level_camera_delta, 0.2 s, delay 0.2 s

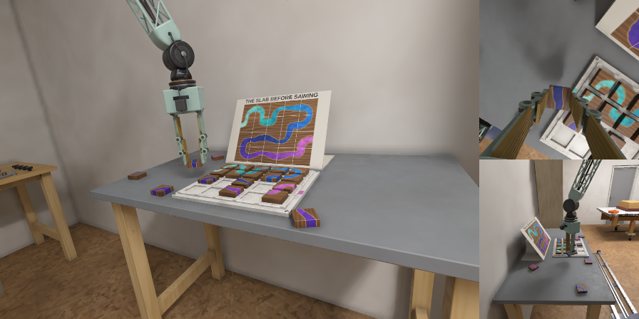R -185 196 852, 0 100 0, 100 0 -9, 50. Base. Camera 1102, -3 25 97, 99 11 0

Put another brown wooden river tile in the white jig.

R538500461499574500491 B500500500
